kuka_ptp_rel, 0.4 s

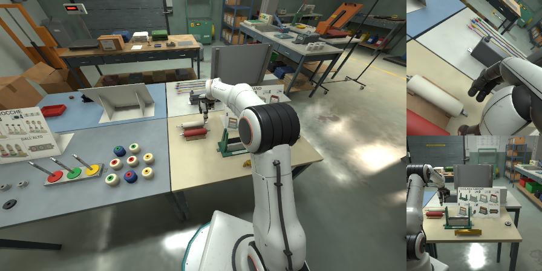R joints -31 34 78 -9 37 -9, 699 408 954, -2 0 -100, 86 51 -2, 61, tips 21 26 177, 34 108 178, 9 108 178, -14 57 93, -30 56 84. Torso joints 477. Base. Camera 17 183 1542, 63 21 -74, 32 -95 0

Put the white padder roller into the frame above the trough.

PTP_REL {A1 -5.65, A2 6.77, A3 -7.57, A4 -6.68, A5 1.52, A6 9.66}
GRIP(61.4)
